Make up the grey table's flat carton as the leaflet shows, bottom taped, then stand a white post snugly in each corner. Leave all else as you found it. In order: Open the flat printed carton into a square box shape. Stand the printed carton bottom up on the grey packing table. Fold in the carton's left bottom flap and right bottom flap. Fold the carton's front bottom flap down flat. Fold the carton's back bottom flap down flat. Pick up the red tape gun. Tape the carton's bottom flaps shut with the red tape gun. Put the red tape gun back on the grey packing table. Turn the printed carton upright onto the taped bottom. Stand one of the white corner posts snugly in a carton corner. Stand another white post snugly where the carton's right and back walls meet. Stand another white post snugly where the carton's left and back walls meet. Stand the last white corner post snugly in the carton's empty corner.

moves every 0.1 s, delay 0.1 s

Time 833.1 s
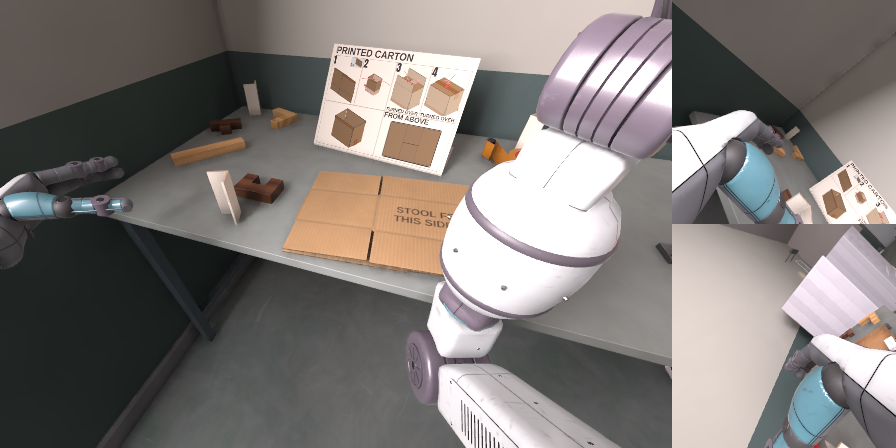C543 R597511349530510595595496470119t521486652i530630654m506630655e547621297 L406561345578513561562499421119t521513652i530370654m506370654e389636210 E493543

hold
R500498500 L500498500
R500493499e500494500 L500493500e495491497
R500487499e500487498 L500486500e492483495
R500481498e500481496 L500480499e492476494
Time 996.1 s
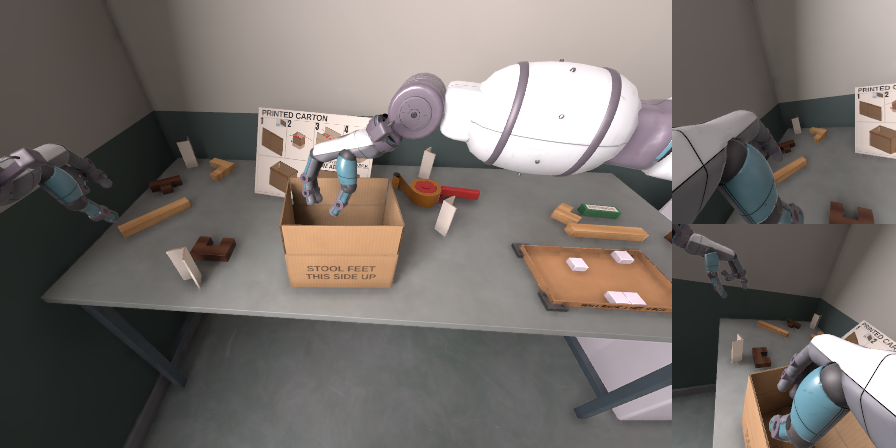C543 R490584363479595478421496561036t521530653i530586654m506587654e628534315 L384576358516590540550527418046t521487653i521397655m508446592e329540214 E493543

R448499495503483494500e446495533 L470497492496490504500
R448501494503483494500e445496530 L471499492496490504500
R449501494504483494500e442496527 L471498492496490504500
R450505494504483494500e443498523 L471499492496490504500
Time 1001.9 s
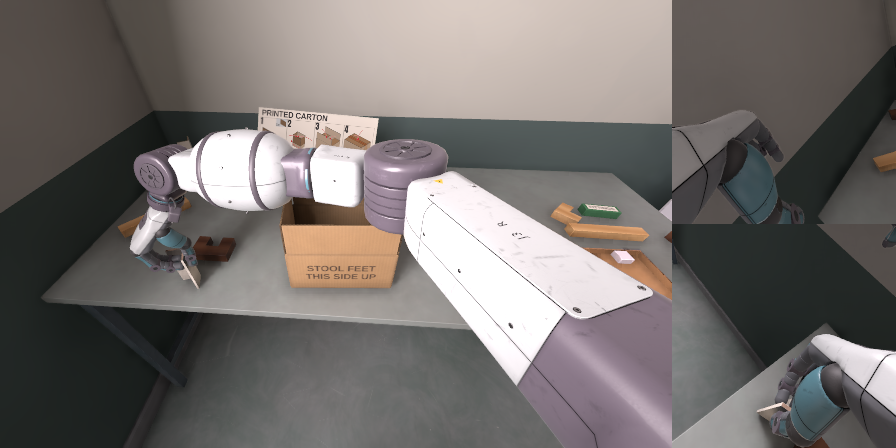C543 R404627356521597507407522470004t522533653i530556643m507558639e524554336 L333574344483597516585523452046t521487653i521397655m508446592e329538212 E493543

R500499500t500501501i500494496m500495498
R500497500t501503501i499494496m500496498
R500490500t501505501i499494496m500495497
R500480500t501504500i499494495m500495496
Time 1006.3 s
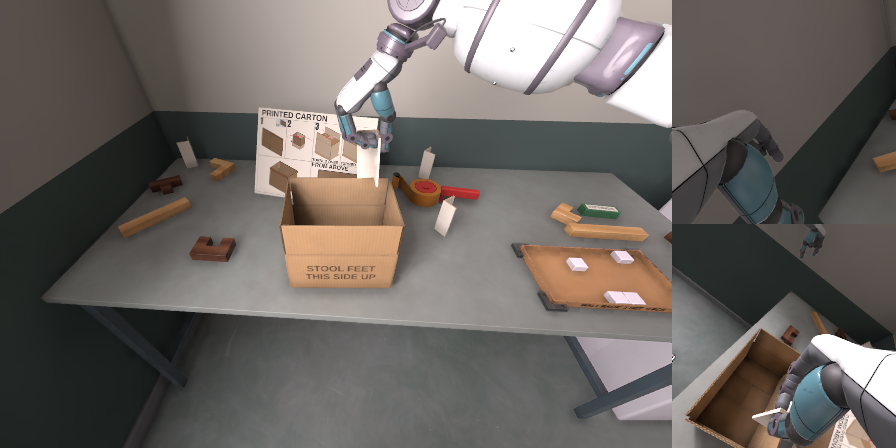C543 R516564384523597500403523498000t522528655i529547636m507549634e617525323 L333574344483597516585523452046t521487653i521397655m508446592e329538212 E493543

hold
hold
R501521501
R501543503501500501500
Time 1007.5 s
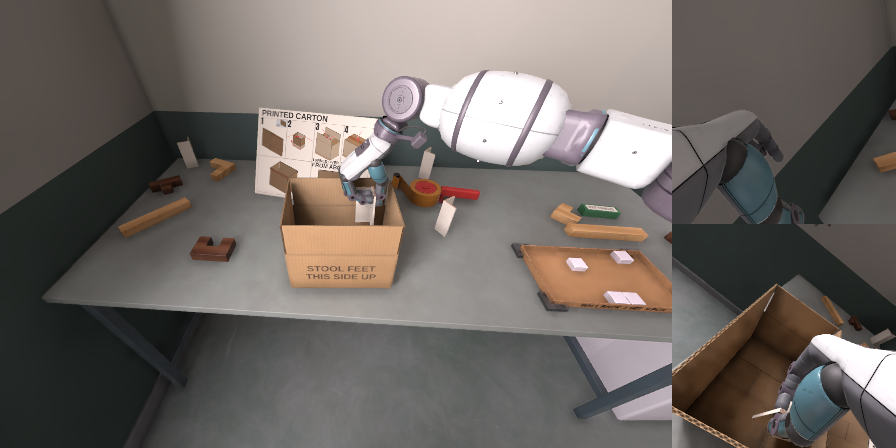C543 R518606388520598501402520499000t522528655i529547636m507549634e620544321 L333574344483597516585523452046t521487653i521397655m508446592e329538212 E493543

R504536503e500516498
R502527502e499512499
R501520500
R501513501
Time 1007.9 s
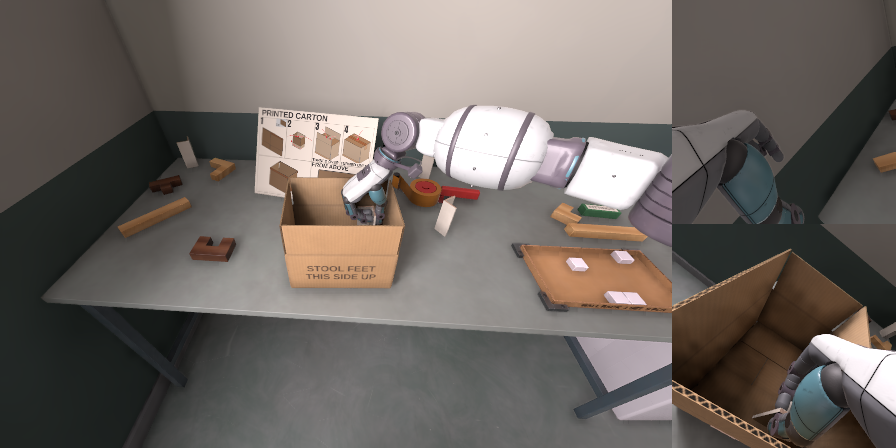C543 R520622389520598501402520499000t522528655i529547636m507549634e619550321 L333574344483597516585523452046t521487653i521397655m508446592e329538212 E493543

R501508500
hold
Rt500507499i500499498m500504504
Rt500509498m500506505
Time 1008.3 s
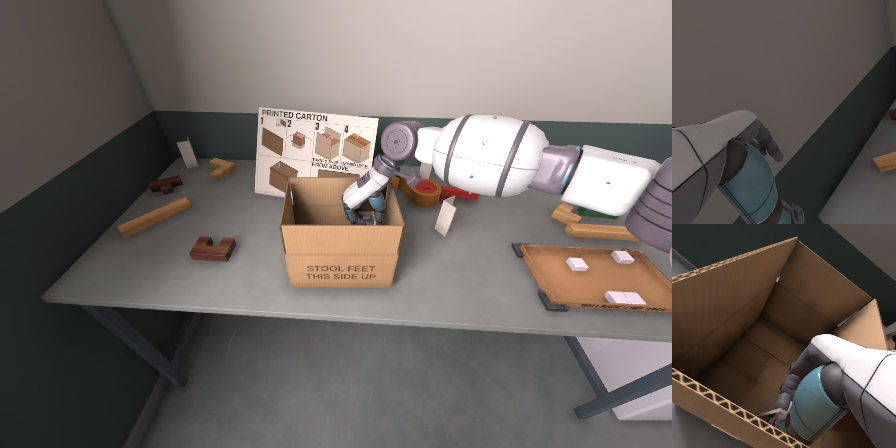C543 R520625389520598502402520499000t522528655i529547636m507548633e619552320 L333574344483597516585523452046t521487653i521397655m508446592e329538212 E493543

Rt499500499i500502502m500506505
Rt499493500i500506504m500506505
Rt499488500i500506504m500506504
Ri500506504m500506504
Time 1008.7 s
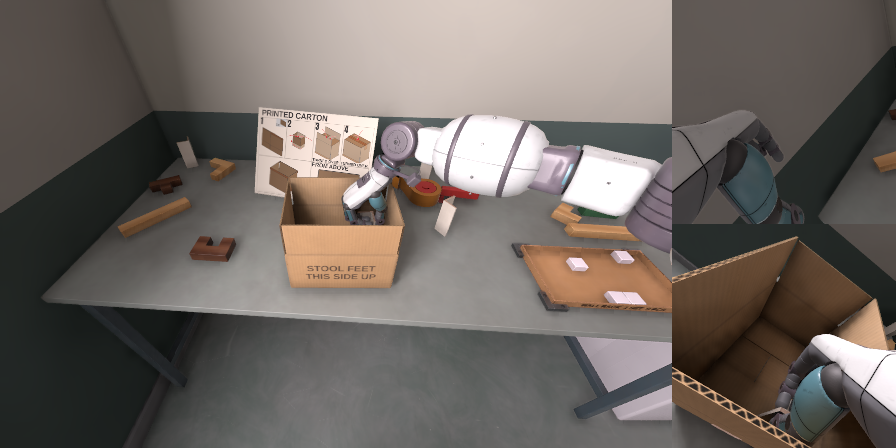C543 R520625389520598502402520499005t522527654i529550638m507555639e619552320 L333574344483597516585523452046t521487653i521397655m508446592e329538212 E493543

Rt500499500i500501502m500506504
Rt501505500m499505504
Ri500499501
Rt500504500i500501502m499502503
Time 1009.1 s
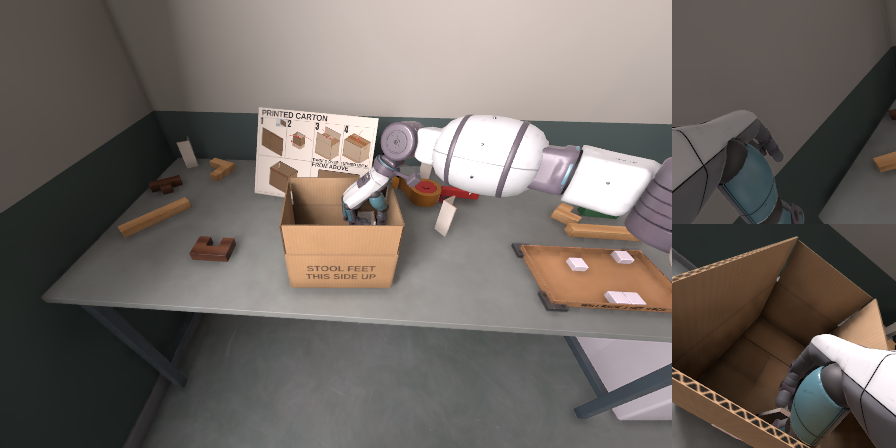C543 R520625389520598502402520499017t521521654i529554642m507563645e619552320 L333574344483597516585523452046t521487653i521397655m508446592e329538212 E493543

Rm500502503
Rt500502500i500502502m500502502
Ri500502502m500502502
Rm500502502
Ri500502502m500502502
Rm500502502
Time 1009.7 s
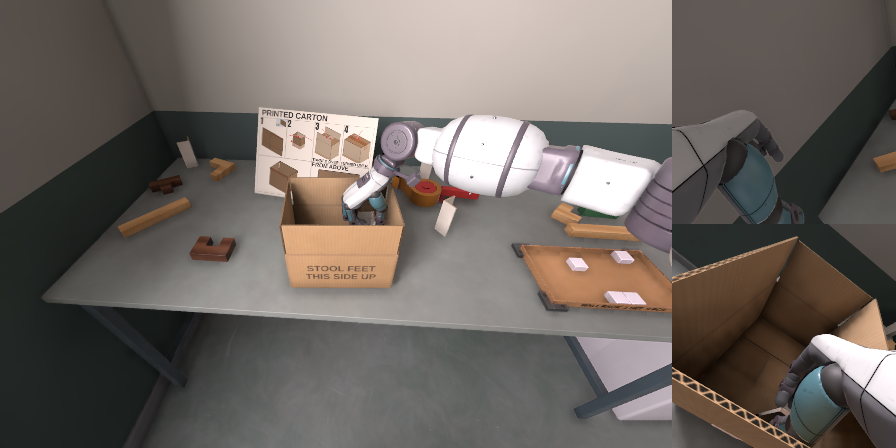C543 R520625389520598502402520499017t522526654i529558646m506568651e619552320 L333574344483597516585523452046t521487653i521397655m508446592e329538212 E493543

Ri500502502m500502502
R499500500i500502502
Rm500502502
R499500501i500502502
Ri500502502m500502502
R500500500i500502502
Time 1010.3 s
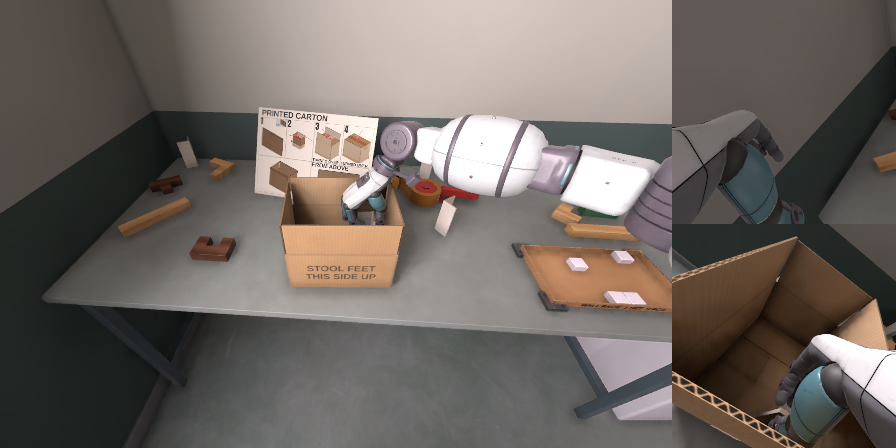C543 R520625389520598502402520499019t522526654i529560649m506570653e619552321 L333574344483597516585523452046t521487653i521397655m508446592e329538212 E493543

Ri500503501
R500493499i500503502
R500481499
R499473498
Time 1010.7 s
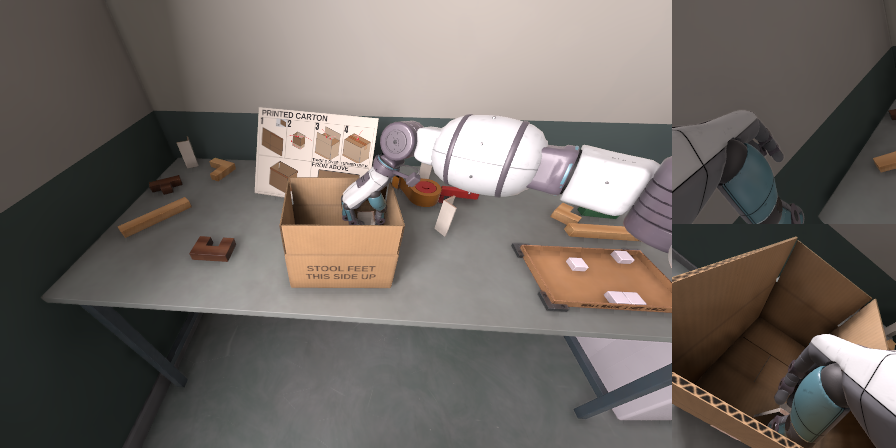C543 R520625389520598502402520499021t522526654i529564651m506571654e619552320 L333574344483597516585523452046t521487653i521397655m508446592e329538212 E493543

R498474498501498498500i500502501e500485502
R496483497502495495500i500503501
R493491498504490492500t500501499i500503501
R491500497504487489500
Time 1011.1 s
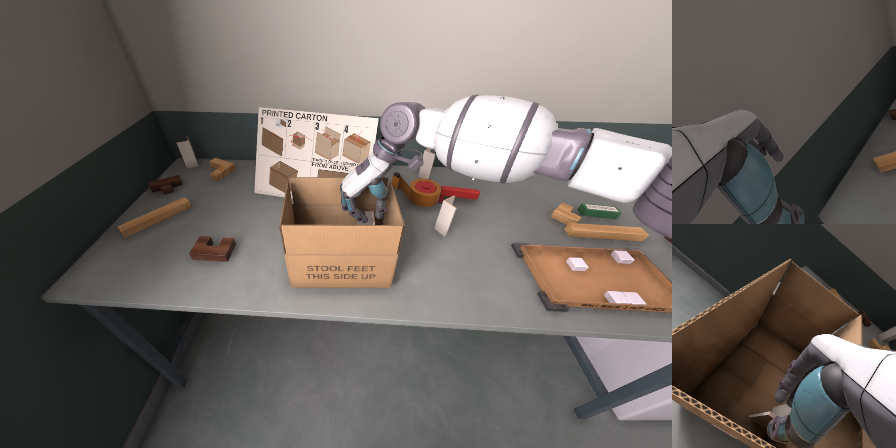C543 R519614388524597505403524494023t522526654i529567653m506571654e617546322 L333574344483597516585523452046t521487653i521397655m508446592e329538212 E493543

R489502497505486488500i500501501
R489503496505486488500
R490502496506486488500i500501501
R491503497506486488500e480489511
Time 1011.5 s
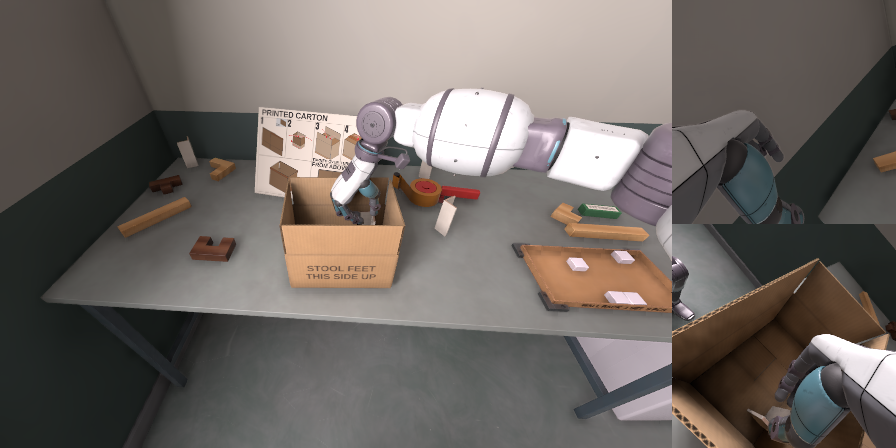C543 R516615387536592517410539480023t522527653i529569654m506571654e611543326 L333574344483597516585523452046t521487653i521397655m508446592e329538212 E493543

R491505496505486488500e479489511
R492510497504489490500
R495519499503492493500
R498528500
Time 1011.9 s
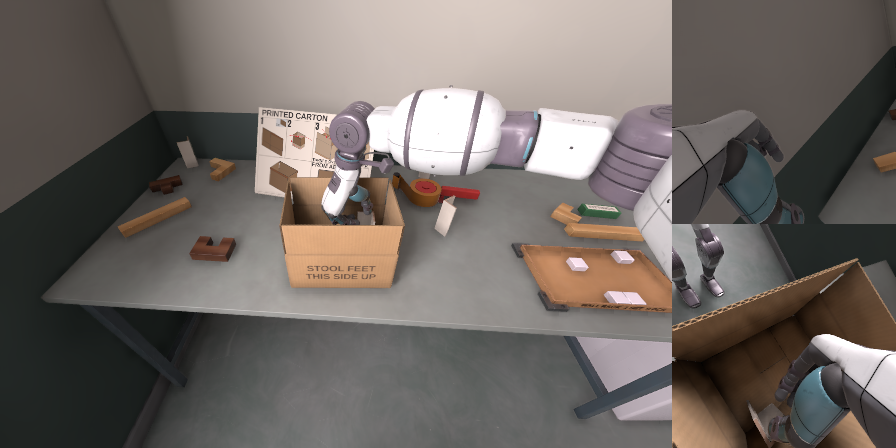C543 R512617387545583531423555467023t522527653i529570655m506571654e604540330 L333574344483597516585523452046t521487653i521397655m508446592e329538212 E493543

R501534501
R502535502500500500500e497515500
R503533503e497513500
R506525504
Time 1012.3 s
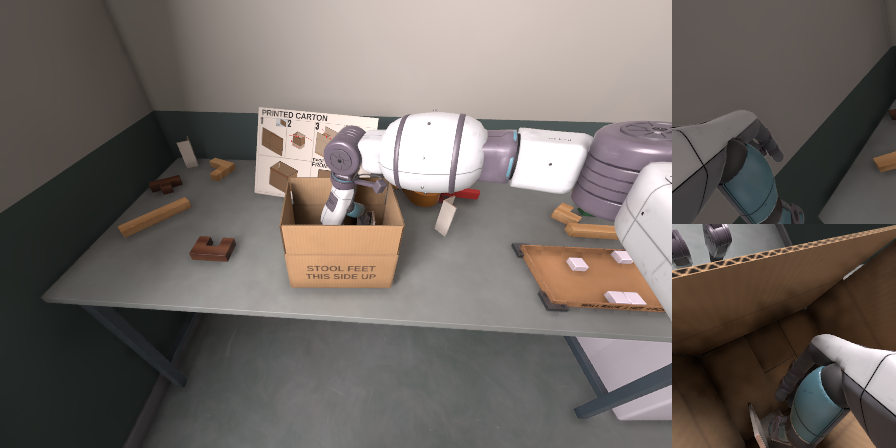C543 R512630387547582534426557465023t522527653i529570655m506571654e601546331 L333574344483597516585523452046t521487653i521397655m508446592e329538212 E493543

R511515504
R515504505
R515497505
R515494504
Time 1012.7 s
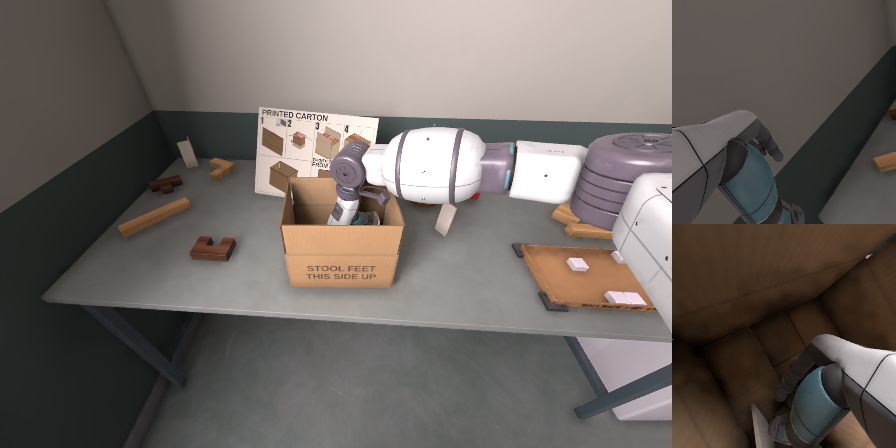C543 R516637389547581534426557465023t522527653i529570655m506571654e602549330 L333574344483597516585523452046t521487653i521397655m508446592e329538212 E493543

R514493504
R512493504
R509494504
R506496504
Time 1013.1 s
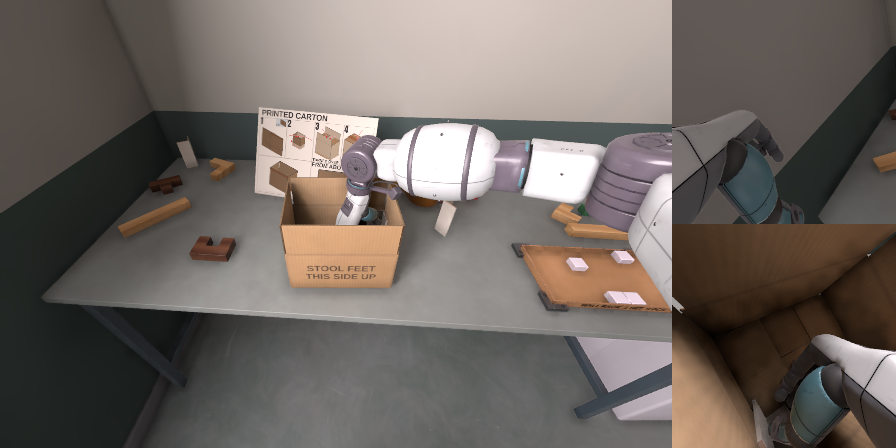C543 R522634391547582534426557465023t522527653i529570655m506571654e606548328 L333574344483597516585523452046t521487653i521397655m508446592e329538212 E493543

R503497504
R501497505t500501500
R500497506t500502500
hold
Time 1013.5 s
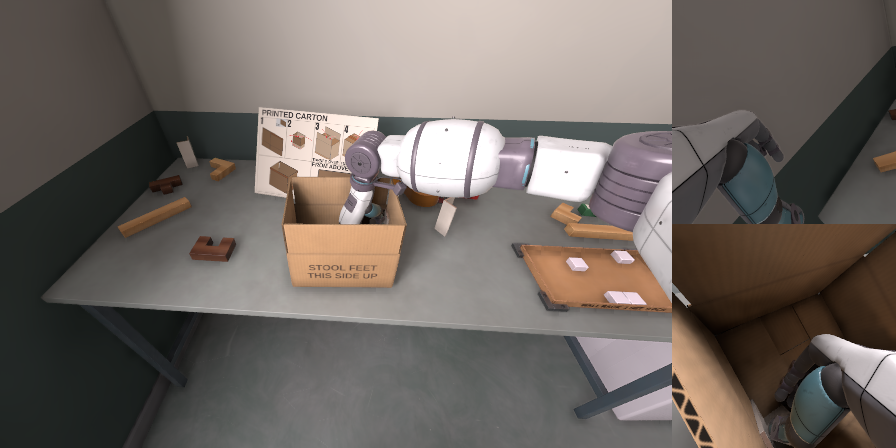C543 R524633393547582534426557465022t522528653i529570655m506571654e607547328 L333574344483597516585523452046t521487653i521397655m508446592e329538212 E493543

R500500502
Rt500499500
R500500500t500498500
hold
R498497498t499498500e499495501
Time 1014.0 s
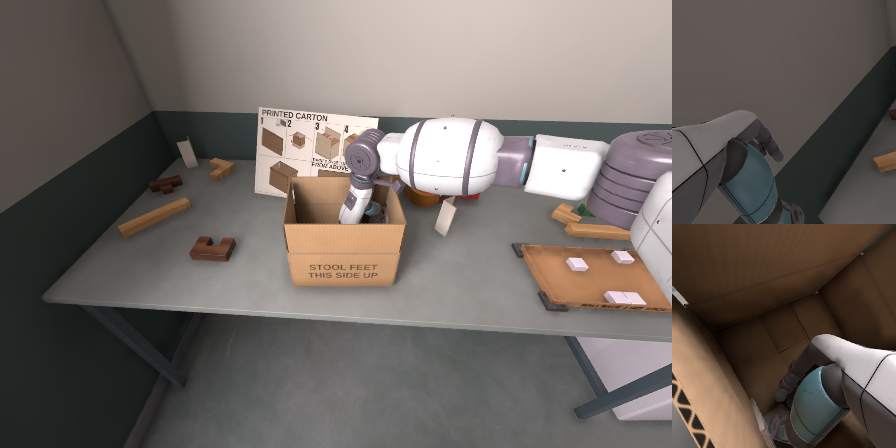C543 R524632394547581534426557465022t522528653i529570655m506571654e606547328 L333574344483597516585523452046t521487653i521397655m508446592e329538212 E493543

R494493494
R492482492
R492470492t501500500
R494458494e501479501
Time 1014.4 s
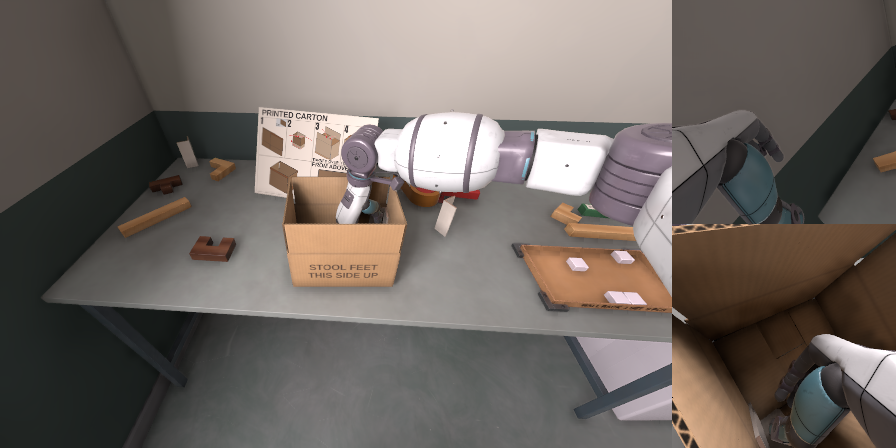C543 R521627391547581534426557465023t522527653i529570655m506571654e606545329 L333574344483597516585523452046t521487653i521397655m508446592e329538212 E493543

R496453494e502476500
R496449496e503476499
R496449496e502477499
R496450496e499477500
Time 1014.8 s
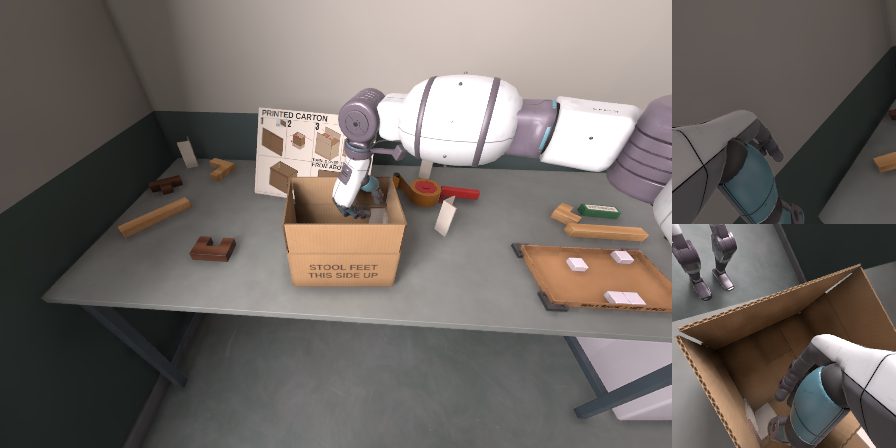C543 R519605389547582534426557465023t522527653i529570655m506571654e608534328 L333574344483597516585523452046t521487653i521397655m508446592e329538212 E493543

R496449497e498476500
R496449496e497476500
R496450496e496477500
R497460497e496482500
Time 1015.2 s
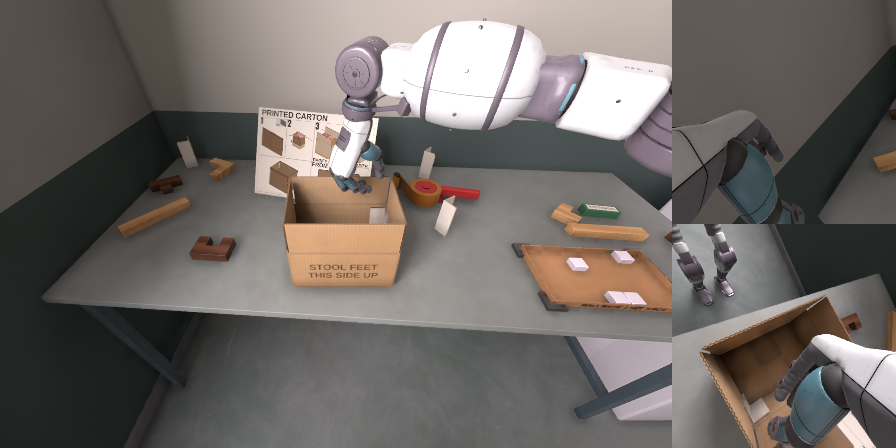C543 R518586388547582534426557465023t522527653i529570655m506571654e607526328 L333574344483597516585523452046t521487653i521397655m508446592e329538212 E493543

R498480498
hold
hold
hold
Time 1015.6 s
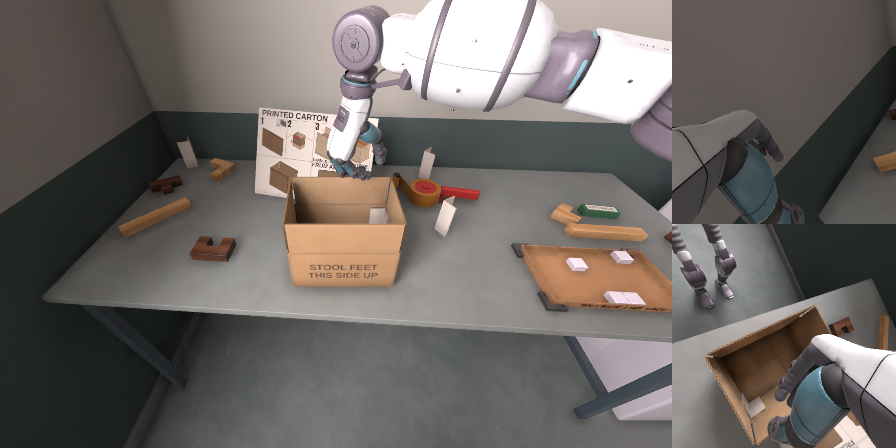C543 R517579387547582534426557465023t522527653i529570655m506571654e607522328 L333574344483597516585523452046t521487653i521397655m508446592e329538212 E493543

hold
B501500500
B508499499
B522496496
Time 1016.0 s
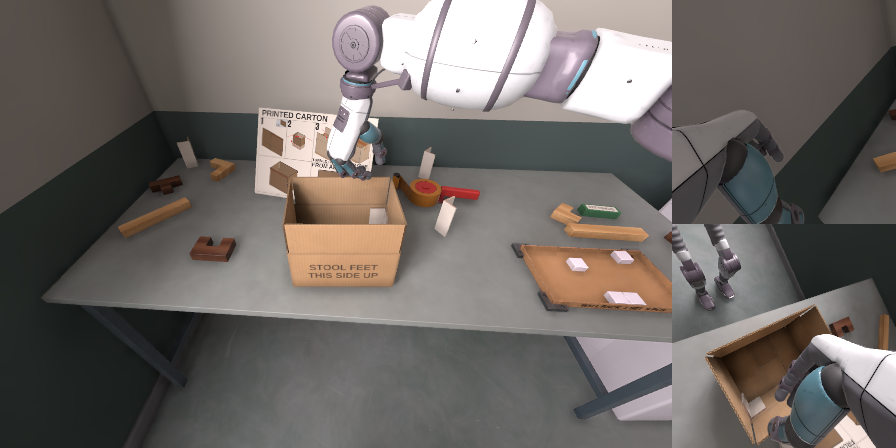C543 R517578387547581534426557465023t522527653i529570655m506571654e606522328 L333574344483597516585523452046t521487653i521397655m508446592e329538212 E493543

B537494494
B550492492
B558490491
B560490491
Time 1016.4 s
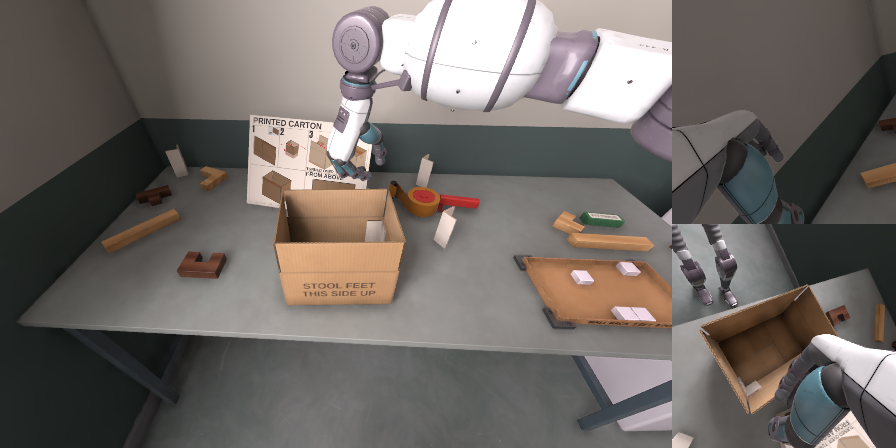C543 R517578387547581534426557465023t522527653i529570655m506571654e606522326 L333574344483597516584523452046t521487653i521397655m508446592e329538209 E493543

B555491492
R500497497 B546493493
B533494495
B517497497
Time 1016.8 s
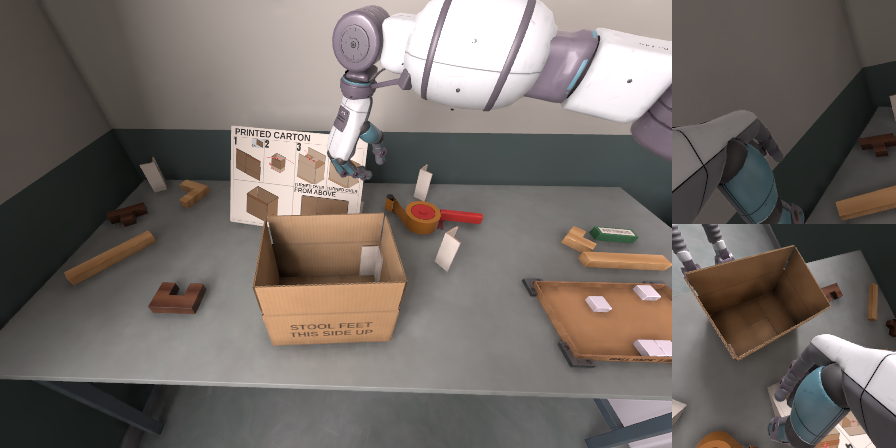C543 R517579387547582534426557465023t522527653i529570655m506571654e606522325 L333574344483597515585522452046t521487653i521397655m508446592e329538209 E493543

hold
hold
hold
hold
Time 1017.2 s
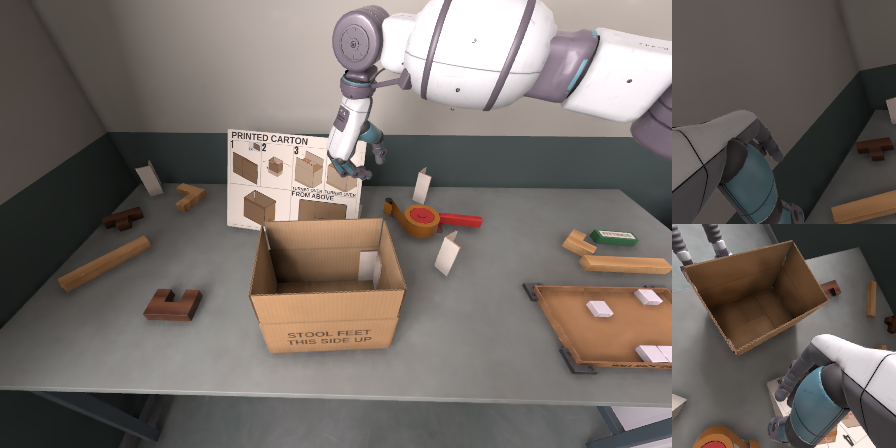C543 R517578387547582534426557465023t522527653i529570655m506571654e606522329 L333574344483597516585523452046t521487653i521397655m508446592e329538213 E493543

hold
hold
hold
hold
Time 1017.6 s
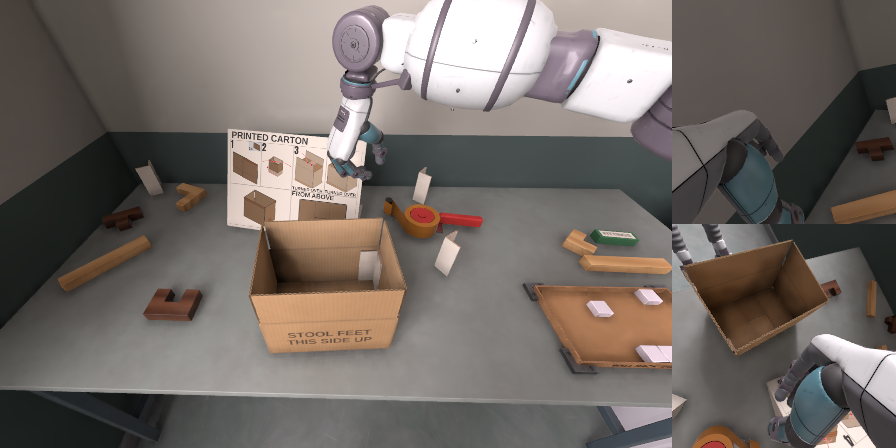C543 R517579387547582534426557465023t522527653i529570655m506571654e606522327 L333574344483597516585522452046t521487653i521397655m508446592e329538212 E493543

hold
hold
R506503507499508501500t499509500i500511500m500509500
R511506514499515502500t499505500i500514500m500513500
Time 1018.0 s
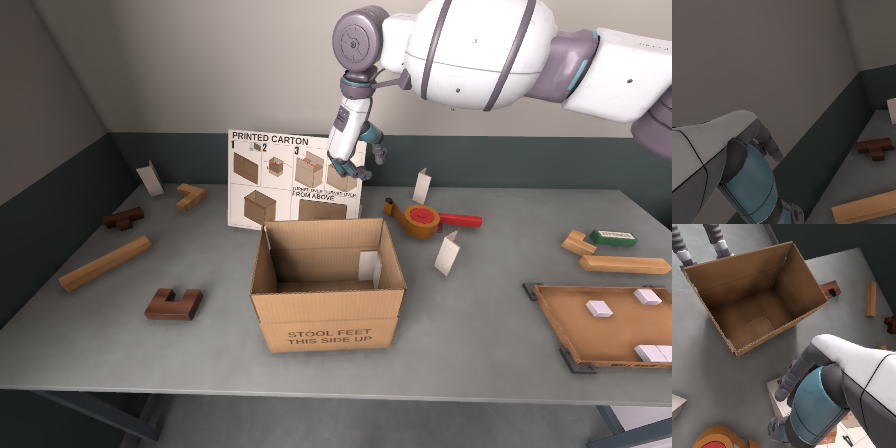C543 R517578387547582534425557466023t522527653i529570655m506571654e606522328 L333574344483597516585523452046t521487653i521397655m508446592e329538213 E493543

R514507517499519503500t499501500i500514500m500513500
R514506516499519503500
R514505516500519503500
R514505516500519503500e503501499
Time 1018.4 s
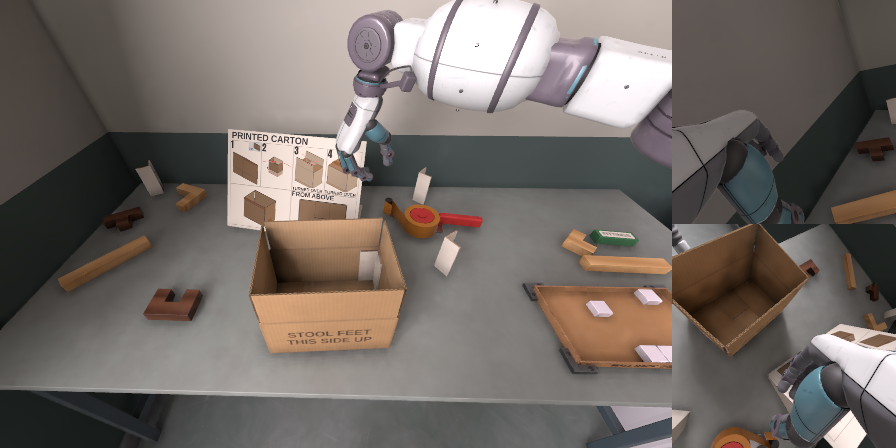C543 R523581393551584518417554486035t521530653i529585655m506586654e608524328 L333574344483597516585523452046t521487653i521397655m508446592e329538212 E493543

R514505516500519502500e505500497
R515505516500519502500e504501498
R515505515500519503500e505503498
R515504515500519503500e506503497
